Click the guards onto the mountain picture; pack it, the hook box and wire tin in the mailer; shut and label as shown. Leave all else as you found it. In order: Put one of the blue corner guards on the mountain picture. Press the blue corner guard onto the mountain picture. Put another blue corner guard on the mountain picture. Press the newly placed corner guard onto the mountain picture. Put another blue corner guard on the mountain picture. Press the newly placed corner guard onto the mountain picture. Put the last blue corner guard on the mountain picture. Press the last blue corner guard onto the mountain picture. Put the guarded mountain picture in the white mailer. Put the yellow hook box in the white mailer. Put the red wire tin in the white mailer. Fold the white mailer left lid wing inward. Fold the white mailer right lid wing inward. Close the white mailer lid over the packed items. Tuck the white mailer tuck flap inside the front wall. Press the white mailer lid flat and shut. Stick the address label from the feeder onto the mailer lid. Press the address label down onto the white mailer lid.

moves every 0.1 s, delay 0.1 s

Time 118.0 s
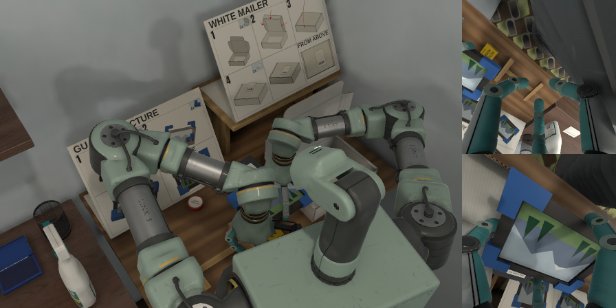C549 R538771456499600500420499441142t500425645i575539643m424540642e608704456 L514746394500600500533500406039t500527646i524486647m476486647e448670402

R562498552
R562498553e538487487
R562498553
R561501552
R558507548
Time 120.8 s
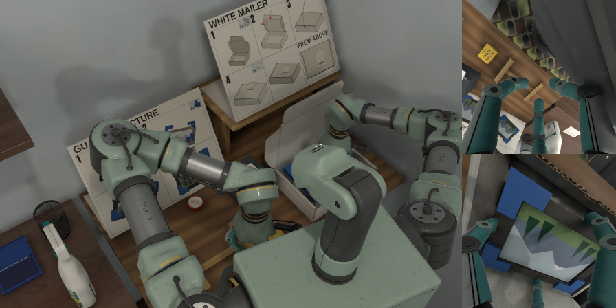C549 R579789492499600499419498441142t500425645i575539643m424540642e629707448 L514746394500600500533500406039t500527646i524486647m476486647e448670403

R500519498
R499514498
R500508498
R499504499
hold
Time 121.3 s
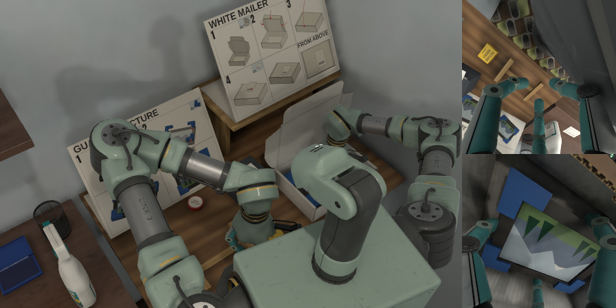C549 R579798492499600499419498442142t500425645i575539643m424540642e627712447 L514746394500600500533500406039t500527646i524486647m476486647e448670403

hold
hold
R500497498
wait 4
R500497498
hold
hold
Rt500496501i505503497m495503497
Rt500501502i508505496m492505496
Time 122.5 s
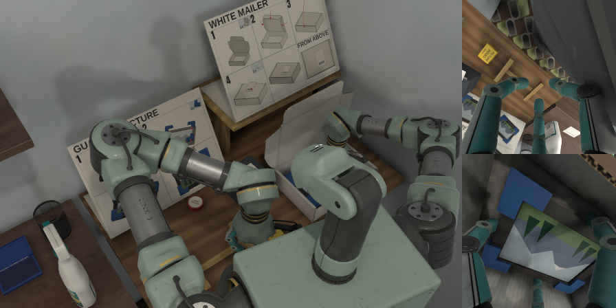C549 R579799492499600499419499442142t500425645i575539643m424540642e627712447 L514746394500600500533500406039t500527646i524486647m476486647e448670403

Rt500504502i509506494m491506494
R500499498t500497500i505503497m495504497
Rt500493499i498500502m502500502
Rt500490498i495498504m506497505
Rt500497499m509495506
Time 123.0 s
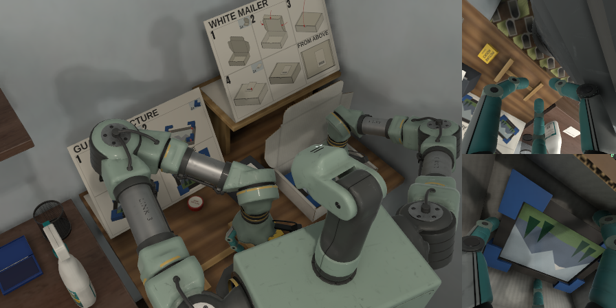C549 R579799492499600499419498441142t500421646i583544638m417545638e627712447 L515746394500600500533500405039t500527646i524486647m476486647e448670403

Rt500502501i496499503m505498504
Rt500504502m502501502
Rt500503501m501503501
Ri498500501m502504501
Ri497500502
